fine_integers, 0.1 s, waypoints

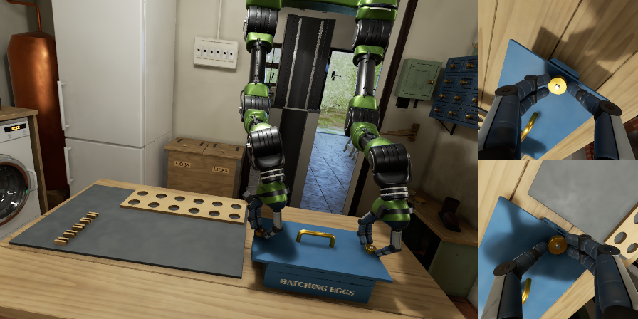R 649 -141 104, -12 -10 -99, -77 -62 15, 26, tips 0 -24 145, 12 19 146, -12 20 146. L 658 157 105, -13 -7 -99, 90 40 -15, 25, tips 0 22 145, 12 -20 145, -12 -21 146. Base. Camera 1277 -205 501, -95 -3 -32, -7 99 12
64867,-14145,10394,27065,-12982,-998,2627,0,-2377,14511,1151,1891,14578,-1152,2028,14603,65841,15670,10469,-16622,-25691,1972,2524,0,2180,14488,1152,-1975,14535,-1152,-2133,14566,0,0,0

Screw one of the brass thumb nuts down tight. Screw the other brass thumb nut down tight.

64748,-13978,10474,29897,1882,96,3371,0,-2605,14508,1152,2474,14586,-1151,2486,14610,65791,15955,10606,-1905,-31203,2194,3385,0,2574,14493,1151,-2393,14542,-1151,-2451,14572,1,65,6
